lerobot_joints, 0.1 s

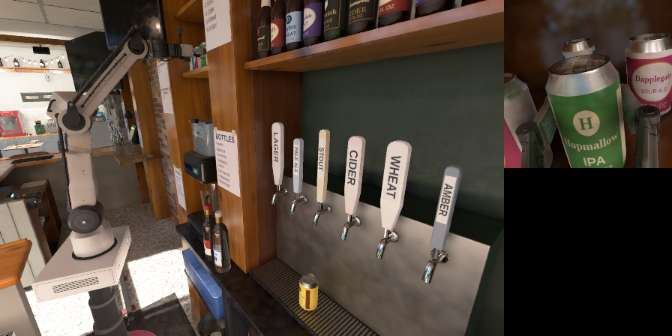R joints -9 6 43 88 9 92, 695 143 1019, 95 30 0, 30 -95 0, 63. Torso joints 481. Base. Camera 493 -1209 782, 28 92 -28, 95 -30 -4
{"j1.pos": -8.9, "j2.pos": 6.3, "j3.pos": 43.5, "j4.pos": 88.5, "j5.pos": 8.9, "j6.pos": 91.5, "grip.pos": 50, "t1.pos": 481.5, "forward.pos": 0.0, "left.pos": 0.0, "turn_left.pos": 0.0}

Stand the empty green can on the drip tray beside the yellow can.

{"j1.pos": -8.8, "j2.pos": 6.7, "j3.pos": 42.5, "j4.pos": 88.7, "j5.pos": 9.0, "j6.pos": 91.3, "grip.pos": 49, "t1.pos": 481.5, "forward.pos": 0.0, "left.pos": 0.0, "turn_left.pos": 0.0}
